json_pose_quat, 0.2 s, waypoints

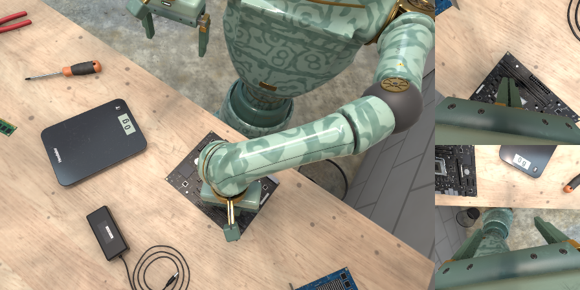R 347 -223 207, 0 0 -100, 0 -100 0, 110. L 599 23 37, 7 23 -97, 16 -96 -22, 2. Camera 733 -17 642, -40 -8 -91, -35 93 8
{"right": {"position": [0.347, -0.223, 0.207], "rotation": [0.001, -1.000, 0.000, 0.001], "gripper": 0.110}, "left": {"position": [0.599, 0.023, 0.037], "rotation": [0.115, -0.990, -0.076, -0.043], "gripper": 0.002}}

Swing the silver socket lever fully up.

{"right": {"position": [0.346, -0.222, 0.207], "rotation": [0.000, -1.000, -0.001, 0.001]}, "left": {"position": [0.593, 0.013, 0.058], "rotation": [0.086, -0.988, -0.046, -0.116], "gripper": 0.005}}
